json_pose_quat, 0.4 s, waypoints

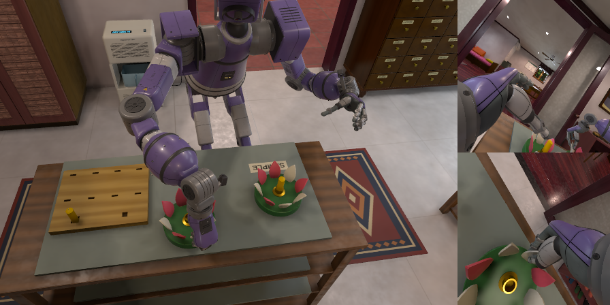R 625 -270 780, -40 -23 -89, 88 16 -44, 0, tips 14 38 124, 22 52 125, 5 52 124, -10 43 56. L 436 255 946, 40 -91 -12, -86 -33 -38, 96, tips 15 12 123, 21 -106 124, 4 -106 125, -13 -107 122. Base. Camera 1055 -346 1612, -63 23 -74, 30 95 3
{"right": {"position": [0.625, -0.270, 0.780], "rotation": [0.087, -0.607, -0.758, 0.223], "gripper": 0.000, "thumb": [0.014, 0.038, 0.124], "index": [0.022, 0.052, 0.125], "middle": [0.005, 0.052, 0.124], "ring": [-0.010, 0.043, 0.056]}, "left": {"position": [0.436, 0.255, 0.946], "rotation": [0.247, 0.535, -0.522, 0.616], "gripper": 0.096, "thumb": [0.015, 0.012, 0.123], "index": [0.021, -0.106, 0.124], "middle": [0.004, -0.106, 0.125], "ring": [-0.013, -0.107, 0.122]}, "base": [0.000, 0.000, 0.000]}

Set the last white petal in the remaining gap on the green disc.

{"right": {"position": [0.628, -0.268, 0.793], "rotation": [0.090, -0.606, -0.758, 0.225], "thumb": [0.014, 0.037, 0.124], "index": [0.022, 0.054, 0.125], "middle": [0.005, 0.053, 0.124], "ring": [-0.010, 0.042, 0.056]}, "left": {"position": [0.437, 0.254, 0.946], "rotation": [0.247, 0.534, -0.522, 0.617]}, "base": [-0.001, 0.000, 0.000]}
